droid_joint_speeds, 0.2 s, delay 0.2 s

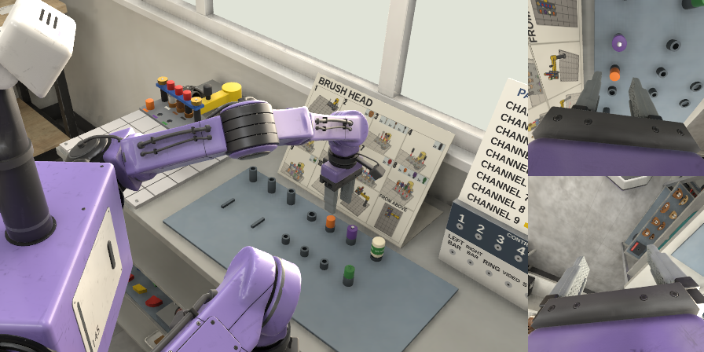R joints 150 52 57 121 -17 -108 93, 380 -189 333, 0 0 -100, 0 100 0, 94. L joints 113 -6 -49 78 75 -73 101, 541 472 109, 0 1 -100, -71 -70 0, 45. Torso joints 749. Base. Camera 398 -591 1001, -3 79 -61, 100 3 0

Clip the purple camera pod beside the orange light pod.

[-0.01, 0.00, 0.00, -0.01, 0.00, 0.00, 0.00, 0.00, -0.02, -0.01, -0.02, -0.01, 0.03, -0.02, 0.00, 0.52, 0.000, 0.000, 0.000, 0.00]
